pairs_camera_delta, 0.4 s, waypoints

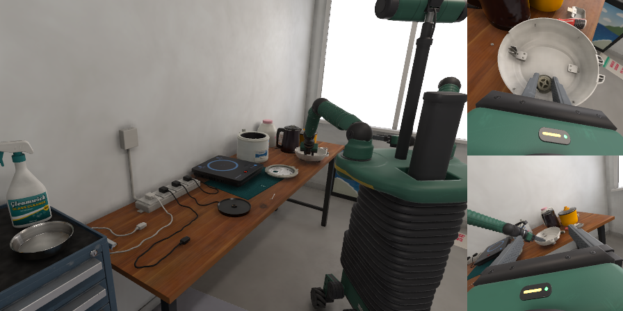R 844 -113 1860, -67 -18 72, 73 -6 68, 110. L 517 9 2130, 19 52 83, 95 12 -30, 32. Base. Camera 748, 2 -94 -33

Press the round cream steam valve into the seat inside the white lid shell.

R: position x=+0 y=+0 z=+0 rotation rx=+0.1 ry=+0.0 rz=+0.0 | L: position x=+0 y=+5 z=+2 grip=-32 | base forward=+0 left=+0 turn_left=+0.0
